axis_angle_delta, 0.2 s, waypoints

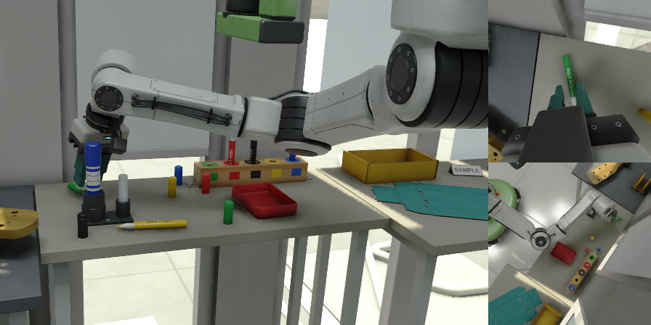R 945 238 46, 31 15 -94, 24 -97 -8, 25. Camera -99 500 420, 83 -48 -30, -48 -87 7

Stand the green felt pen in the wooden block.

position: -0.1 0.0 -1.1; rotation: -0.37 -0.18 -0.91 0.2
